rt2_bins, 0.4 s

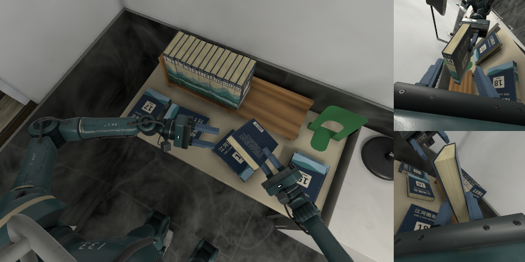R 524 -148 973, 48 88 5, 55 -34 76, 27. L 485 8 1013, 31 -94 -12, -36 0 -93, 62. Base. Camera 263 -112 1695, 30 24 -92, 50 -87 -7

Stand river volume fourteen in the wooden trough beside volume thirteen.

0 127 92 133 70 85 143 255 129 109 121 133 122 120 112 128 128 128
